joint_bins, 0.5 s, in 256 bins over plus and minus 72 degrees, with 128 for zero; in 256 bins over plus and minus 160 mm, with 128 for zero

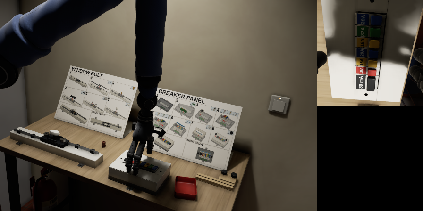R joints 17 133 -81 132 -23 3 -54, 158 -721 94, 3 1 -100, -86 50 -2, 134, tips 0 -79 177, 15 77 179, -15 77 178. Torso joints 758. Base. Camera -966 -582 829, 90 -15 -40, -12 -99 9

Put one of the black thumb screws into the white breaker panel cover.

129 143 128 122 126 148 128 169 128 137 128 128 113 128 128 113 128 128 128 128 128
